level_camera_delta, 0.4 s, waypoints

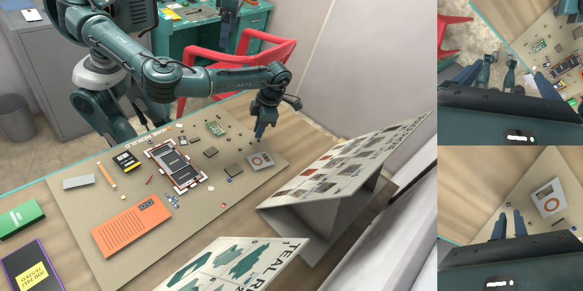R 197 561 612, -1 100 1, 5 1 -100, 17. L 70 341 794, 0 100 0, -25 0 -97, 110. Base. Camera 614, 9 72 69, 99 -12 0

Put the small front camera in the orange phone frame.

R508514502499499499500 L500500500 B499500500
